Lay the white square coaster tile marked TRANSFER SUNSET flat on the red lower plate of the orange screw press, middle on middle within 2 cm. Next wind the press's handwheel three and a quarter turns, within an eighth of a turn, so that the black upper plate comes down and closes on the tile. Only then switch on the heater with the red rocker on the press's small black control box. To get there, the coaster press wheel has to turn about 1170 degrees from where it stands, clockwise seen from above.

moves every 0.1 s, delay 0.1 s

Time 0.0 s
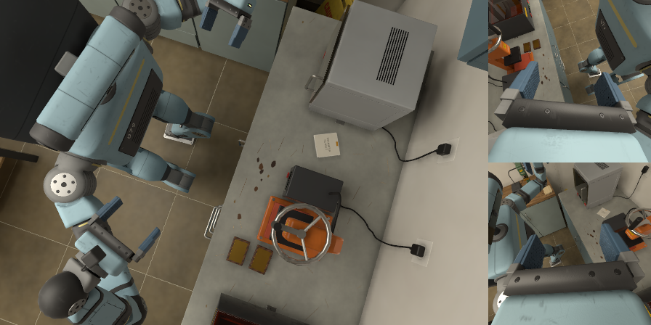C583 R451653243556536574580498440094e420727168 L490672354457552426427528563094e518731442

hold
L501499496498501503500
L503496490494502508500
L507493484490504513500
L511491478487505517500
L514490475485504520500
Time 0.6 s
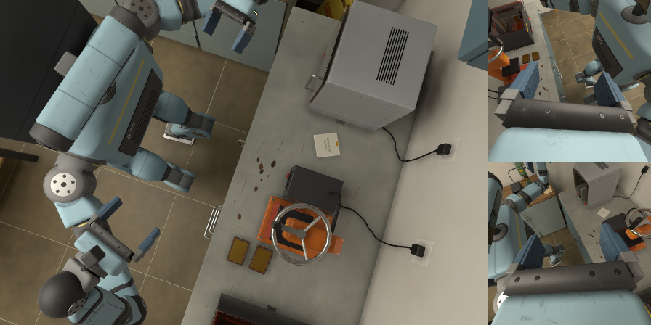C583 R451653244556536574580498440094e420727168 L492670348447537424426524563094e519736438

L517490475485503522497
L519491476485502522500
L522491476484501522495
L525492476484500522500
L528495476485498522500
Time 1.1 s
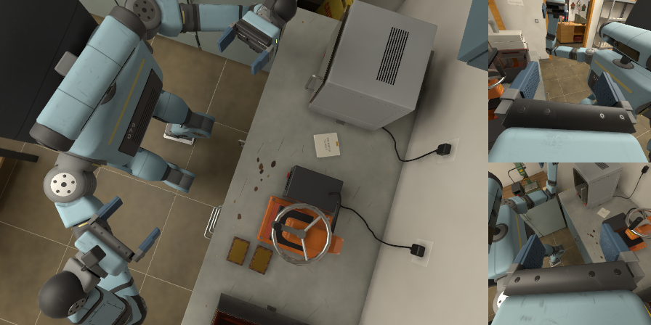C583 R451653244556536574580498440094e420727168 L503664334438489423422510562094e520753422

L531497477485497522500
L534499478486495522500
L536501478487494523500
L538504479487492523497
L540508479487490522500
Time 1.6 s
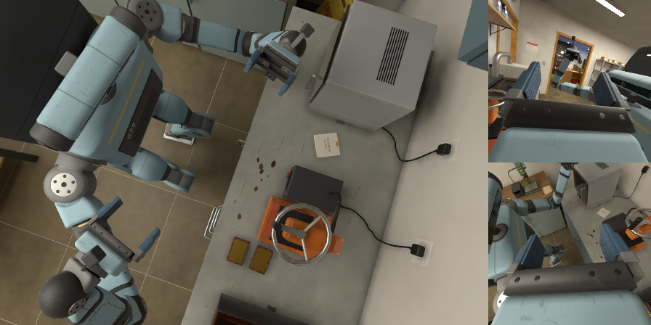C583 R451653244556536574580498440094e420727168 L521663321458446427417490555086e514770405

L542511480488489521500
L544515481490488521500
L545519482491486521500
L544523483492484521500
L544527484494483520497
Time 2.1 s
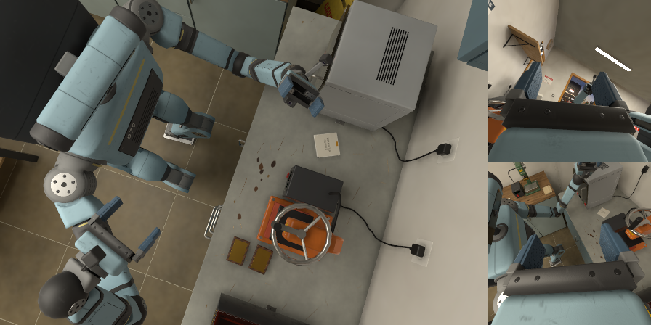C583 R451653244556536574580498440094e420727168 L545672310502424435415464539086e505784390

L543530487496482519500
L542534489498481519500
L540538490500480519500
L538540492503480518500
L536542494506480517500
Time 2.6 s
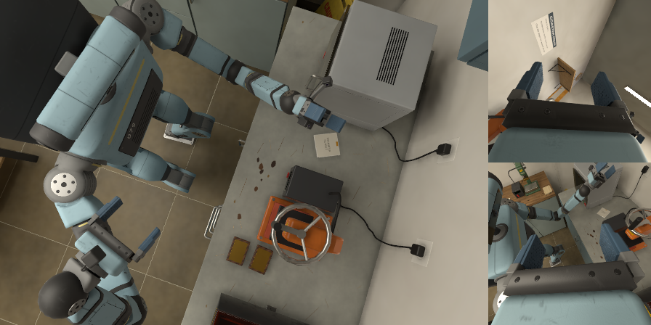C583 R451653243556536574580498440094e420727168 L568690303551431448424436512083e499790385

L533545495508481517497
L530547496510482517500
L527546497513483517500
L523546497516485517497
L520545498517487516500
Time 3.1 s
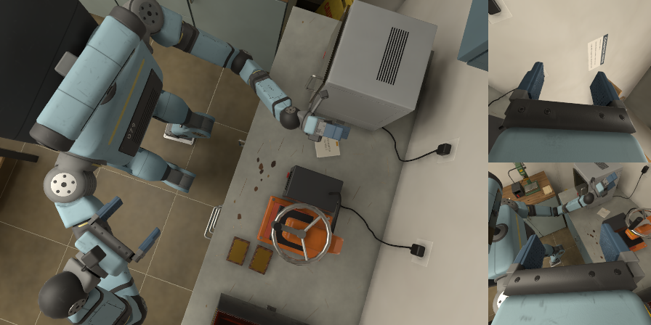C583 R451653243556536574580498440094e420727168 L585716300584462462450417474079e504785393

L517544499518489516500
L516545500519490516500
L513544502520491515500
L510544502521492515500
L508542503521494516497
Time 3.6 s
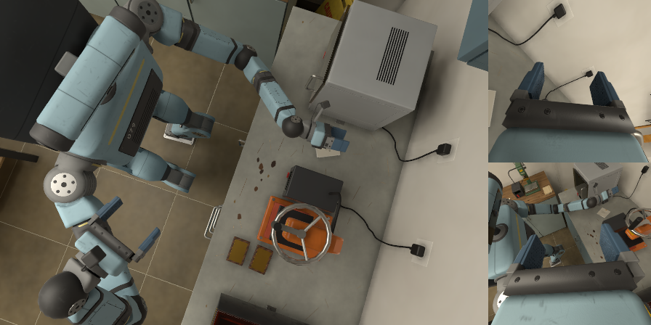C583 R451653243556536574580498440094e420727168 L594741300596500473483425437079e508779396

L506541504521495516500
L504542506521497516500
L502540506521498516500
L500539508521499516500
L498538509521500516500
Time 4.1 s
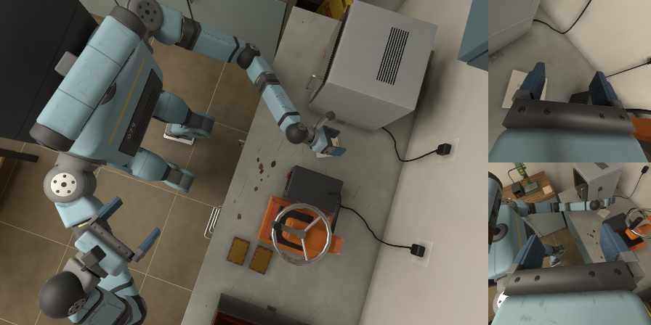C583 R451653244556536574580498440094e420727168 L596764303592536488506456411076e511775395

L497536510521501516500
L495535510521501516500
L495529509518501514500
L496521507513502510500
L497512504507501506500
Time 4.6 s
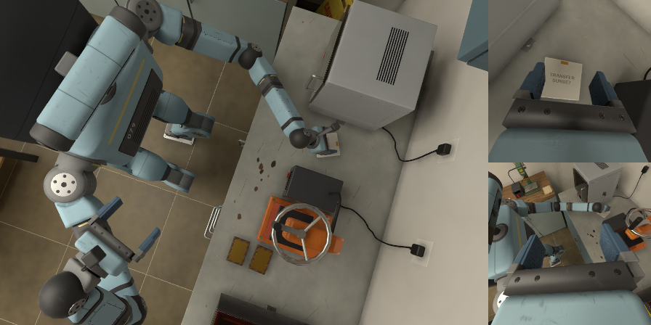C583 R451653243556536574580498440094e420727168 L594782308579561506511495401076e513772393

L499505503503500503500
hold
L500500500
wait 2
L511504501500500501500
L523508502500500502500
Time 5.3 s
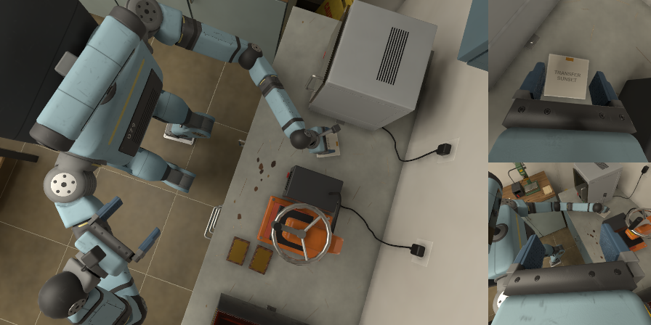C583 R451653243556536574580498440094e420727168 L594785309576564508510500401076e513772393

L535512502500500503500
L542516503499500503500
L538518503499500503500
L527520502
L512518500500500501500
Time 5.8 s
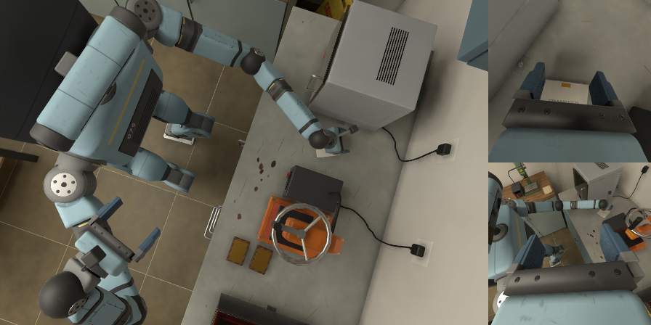C583 R451653243556536574580498440094e420727168 L612792310573568508511500401076e516766384

L498515500500500501500
L486509498499501501500
L478503497500503500500
L471500495500504500500
L468500495500505500500
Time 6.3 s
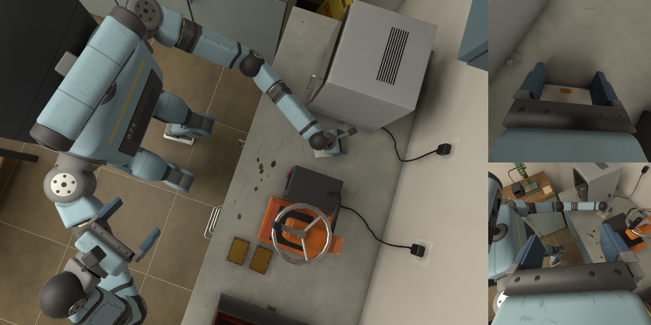C583 R451653243556536574580498440094e420727168 L610798309572569506509500400076e514769385

L467501494500506500500
L467501495500506501500
L467501496500506501500
L467501497500505500500
L466501497500505500500e490513514
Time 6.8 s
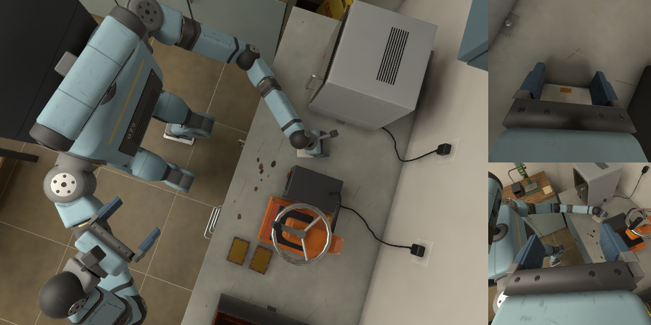C583 R451653243556536574580498440094e420727168 L591798307572569498498500400076e510776395

L467501498500506500500
L467501499500506501500
L467501500500505501500
L466501500500505500500
L466501501500506500500
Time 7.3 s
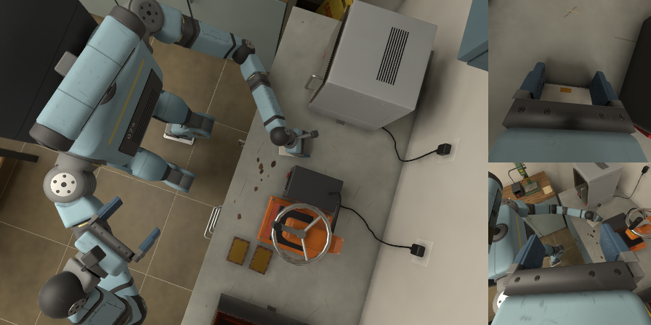C583 R451653244556536574580498440094e420727168 L572798307571569491487500401076e506782404

L467501502500506501500
L467501503500506501500
L467501504500506500500
L467501504500505500500
L467501505500505500500
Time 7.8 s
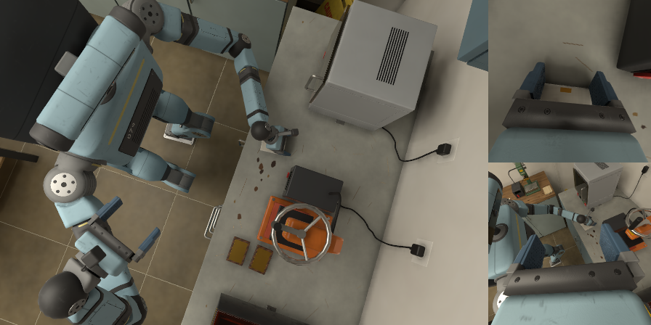C583 R451653243556536574580498440094e420727168 L553798308570569482476500403076e502786413

L468501505500506501500e490507513
L470501506500505501500
L473501506500503500500
L478501505500502500500
L484500504
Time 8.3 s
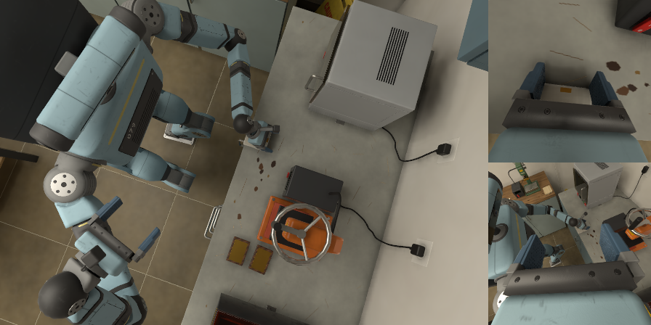C583 R451653244556536574580498440094e420727168 L536798312568569476467500406076e497789420

L492493502497499499500
L499484500492498497500
L498481501488498496500
L493482503485497496500
L488487505483496496500
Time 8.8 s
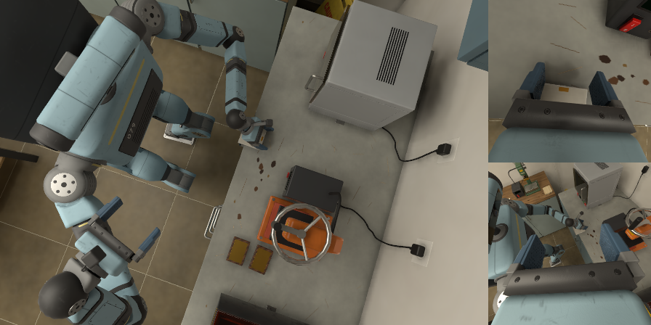C583 R451653243556536574580498440094e420727168 L531793313571564470468491406076e495790423

L484493507482495497500
L482497509482495498500
L482498510482496498500
L481499509483496498500
L480498509483496498500
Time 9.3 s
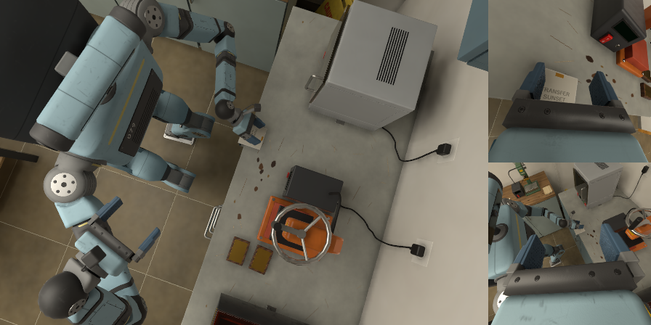C583 R451653243556536574580498440094e420727168 L523789317576548457475460412076e483796433

L481498510482495497500
L481498510482495497500
L481498510482496498500e463513512
L482498510483496498497e463512511
L482500509483496499500e464509510
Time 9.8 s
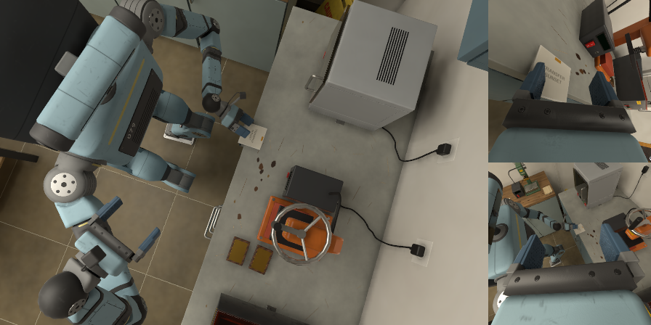C583 R451653243556536574580498440094e420727168 L512787323582529450480433428076e465802442

L483501508482496500494e464507509
L485503507482496502500
L488506507482497504496
L490509505483498506500
L493510504484498507494
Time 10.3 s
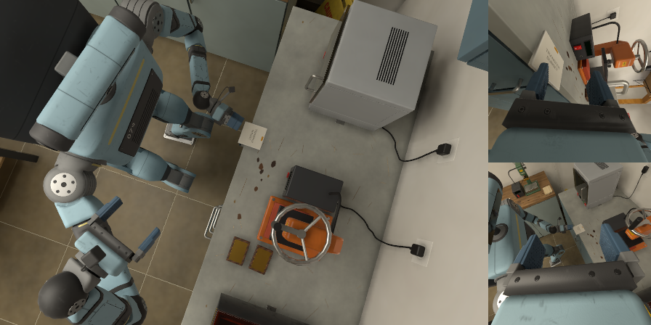C583 R451653243556536574580498440094e420727168 L503788328585515449487412454066e446806447

L495512502484499508500
L497514501484500509495
L498514501485501510500
L498514501486501510497
L498511500489500508500
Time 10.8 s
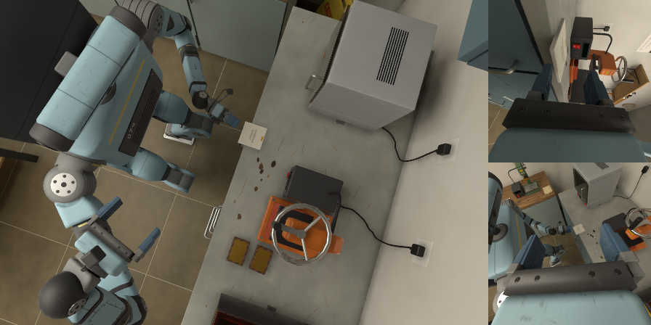C583 R451653243556536574580498440094e420727168 L501795329583513445504402483055e434808448

L499507500493500505500
L500504500496500502500
L500502500498500501500
hold
hold
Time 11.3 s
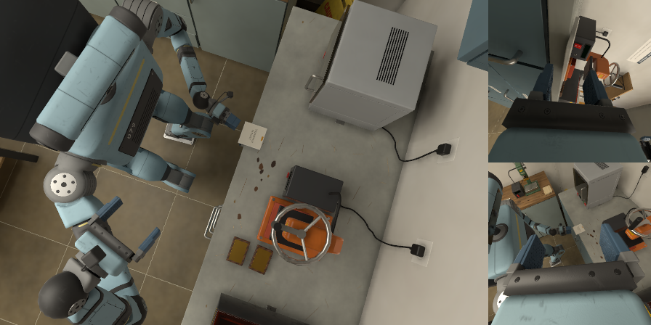C583 R451653243556536574580498440094e420727168 L500799329581513444513401496052e429808448

L506500497
L513499493
L517499491
L517500491e519503491
L515500491
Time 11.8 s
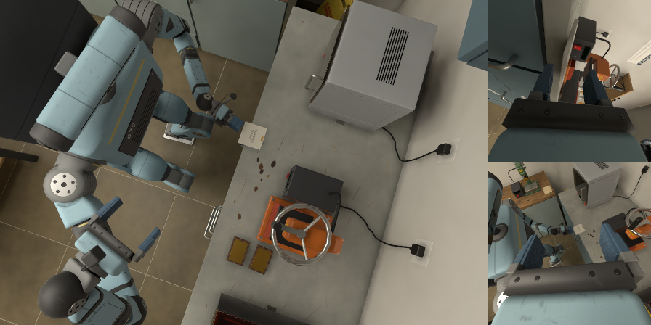C583 R451653243556536574580498440094e420727168 L505799327581513444513401496052e433809445

L513500493
L508500496
hold
hold
L499500500500500500460
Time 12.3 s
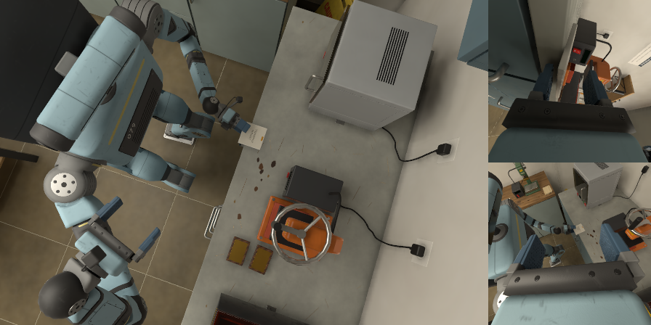C583 R451653243556536574580498440094e420727168 L510799323581513444513401496052e439810442

L500500500500500500460
L500500500500500500460
L500500500500500500469
hold
hold
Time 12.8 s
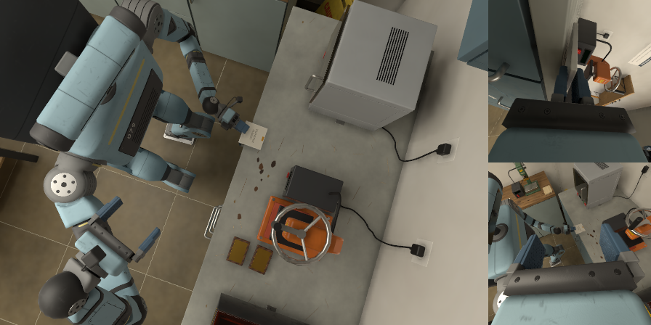C583 R451653243556536574580498440094e420727168 L510799323581513444513401495011e439810442

hold
hold
L500498499
L503489497501500502500
L508477493501500504500
L512466486502500506500
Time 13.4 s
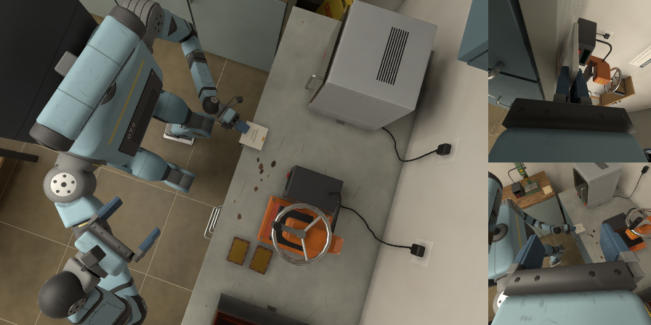C583 R451653244556536574580498440094e420727168 L511795322581516444516401494008e441810441

L511461479503500508500
L505468466503501510500
L499481455503501511500
L495490449503500509500
L492496447502500506500
